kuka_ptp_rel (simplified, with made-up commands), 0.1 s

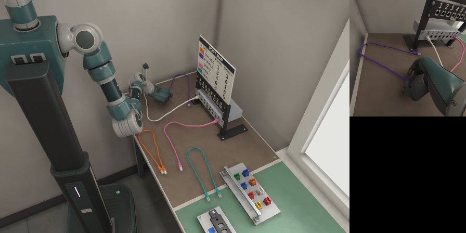R joints -26 15 15 106 -22 -71 118, 299 -444 845, 40 -11 -91, -32 -95 -2, 7, tips 18 31 106, 18 63 108, 6 43 74, -10 40 66, -21 39 60. Torso joints 880. Base. Camera -835 -306 1908, 67 -12 -73, -18 -98 0

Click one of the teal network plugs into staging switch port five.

PTP_REL {A1 -0.37, A2 1.76, A3 -0.88, A4 0.03, A5 0.77, A6 1.62, A7 -1.27}
GRIP(7.7)
